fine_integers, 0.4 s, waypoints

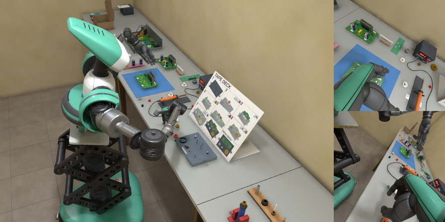R 372 -59 78, -2 6 -100, -16 98 6, 16, tips 15 25 124, 16 68 125, 6 44 75, -10 40 66, -21 39 60. L 365 424 204, 33 -72 -61, -53 -67 52, 96, tips 15 12 123, 21 -106 124, 4 -106 125, -13 -107 122, -28 -104 102. Base. Camera 127 -1288 1096, 16 79 -60, 98 -19 2
37244,-5878,7770,2594,-31178,-998,1563,1541,2523,12449,1561,6804,12499,624,4368,7456,-988,3989,6638,-2122,3904,5965,36510,42397,20350,22629,-5013,6873,9600,1506,1198,12309,2111,-10565,12424,395,-10619,12530,-1256,-10691,12154,-2814,-10439,10221,0,0,0

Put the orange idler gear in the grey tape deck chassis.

39083,-6451,8194,9731,-29577,-724,1585,1532,2469,12418,1550,6822,12498,614,4407,7395,-992,3994,6654,-2098,3902,5951,36539,42422,20324,22629,-5011,6869,9600,1503,1195,12310,2112,-10562,12425,394,-10616,12531,-1257,-10692,12153,-2814,-10438,10222,0,0,-1
